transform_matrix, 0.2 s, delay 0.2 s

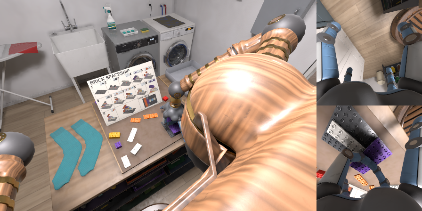R 356 -518 910, 0 0 -100, 36 93 0, 0, tips 0 -9 161, 137 0 165, 0 5 161, -136 0 165. L 553 477 1067, 0 0 -100, 0 -100 0, 195, tips 0 110 179, 110 0 179, 0 -110 179, -110 0 179. Base. Head -50 48. Camera 85 -61 1669, 43 -51 -75, -76 -65 0
right matrix: -0.934 0.358 0.003 0.356 0.358 0.934 -0.005 -0.518 -0.005 -0.003 -1.000 0.910; gripper: 0.000; thumb: 0.000 -0.009 0.161; index: 0.137 0.000 0.165; middle: 0.000 0.005 0.161; ring: -0.136 0.000 0.165
left matrix: 1.000 0.000 -0.001 0.553 0.000 -1.000 0.000 0.477 -0.001 0.000 -1.000 1.067; gripper: 0.195; thumb: 0.000 0.110 0.179; index: 0.110 0.000 0.179; middle: 0.000 -0.110 0.179; ring: -0.110 0.000 0.179
base: 0.000 0.000 0.000
head: -0.866 0.844

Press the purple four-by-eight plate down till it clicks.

right matrix: -0.934 0.357 0.002 0.356 0.357 0.934 -0.003 -0.518 -0.003 -0.002 -1.000 0.898; thumb: 0.000 0.004 0.152; index: 0.128 0.000 0.172; middle: 0.000 -0.014 0.145; ring: -0.124 0.000 0.174
left matrix: 1.000 0.000 -0.001 0.554 0.000 -1.000 0.000 0.476 -0.001 0.000 -1.000 1.067
